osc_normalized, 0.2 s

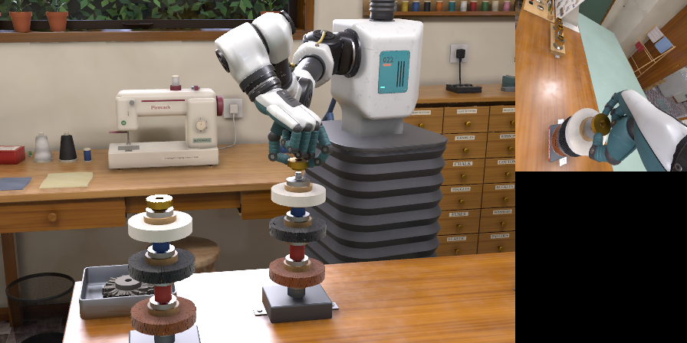R 581 -473 266, 0 0 -100, 73 68 0, 20, tips 17 23 106, 17 70 108, 6 45 62, -10 42 56, -22 41 51. Base. Camera 1610 -899 551, -92 31 -25, 32 95 0

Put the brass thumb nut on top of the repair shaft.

[-0.004, 0.001, -0.014, 0.000, 0.000, 0.000, 0.90, 0.000, 0.000, 0.000, 0.000, 0.000, 0.000, 0.000, 0.000, 0.000, 0.000, 0.000, 0.000, 0.000, 0.000, 0.000, 0.000, 0.000, 0.000]
